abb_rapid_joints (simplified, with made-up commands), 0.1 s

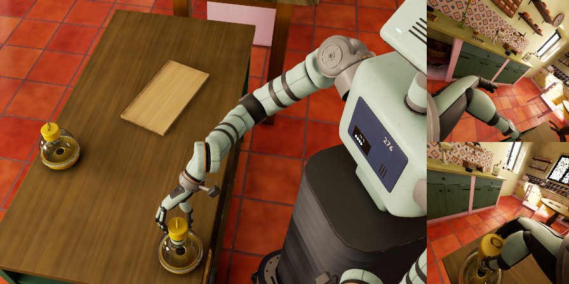R joints 36 25 -30 101 49 -85 87, 530 -70 985, 6 44 -89, 99 -12 0, 45, tips 13 9 105, 18 66 105, 3 66 106. L joints 9 9 7 141 42 -97 125, 453 231 1129, 70 -66 -28, -60 -75 28, 81, tips 13 10 103, 18 -89 104, 3 -89 105. Torso joints 341. Base. Camera 600 435 1987, -19 -58 -79, -95 32 0
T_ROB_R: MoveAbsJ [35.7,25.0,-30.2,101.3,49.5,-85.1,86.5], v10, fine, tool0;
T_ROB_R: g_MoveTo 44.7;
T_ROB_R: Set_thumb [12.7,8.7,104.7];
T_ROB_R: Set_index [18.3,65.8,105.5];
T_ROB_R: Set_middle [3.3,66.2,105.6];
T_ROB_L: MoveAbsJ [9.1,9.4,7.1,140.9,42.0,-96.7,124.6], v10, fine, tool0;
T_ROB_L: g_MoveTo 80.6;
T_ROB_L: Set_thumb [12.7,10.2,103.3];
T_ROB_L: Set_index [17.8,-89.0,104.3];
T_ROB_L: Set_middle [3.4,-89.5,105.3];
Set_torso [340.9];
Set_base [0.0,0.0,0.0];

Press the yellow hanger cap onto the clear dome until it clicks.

T_ROB_R: MoveAbsJ [36.1,25.0,-30.4,101.0,49.8,-85.5,86.3], v20, fine, tool0;
T_ROB_R: g_MoveTo 29.3;
T_ROB_R: Set_thumb [14.7,43.7,95.7];
T_ROB_R: Set_index [17.2,45.0,100.5];
T_ROB_R: Set_middle [3.7,52.2,101.7];
